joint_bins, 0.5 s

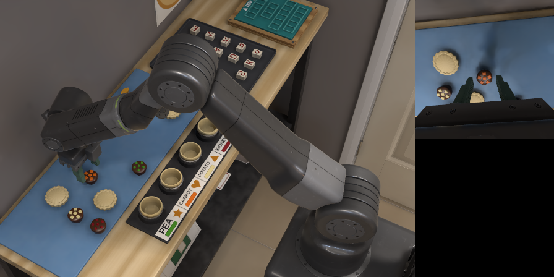R joints -15 55 68 0 56 15, 657 89 51, 0 0 -100, -1 -100 0, 47. Torso joints 508. Base. Camera 13 663 1226, 29 -54 -79, -88 -48 0

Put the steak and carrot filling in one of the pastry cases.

128 131 129 128 124 128 108 128 128 128 128
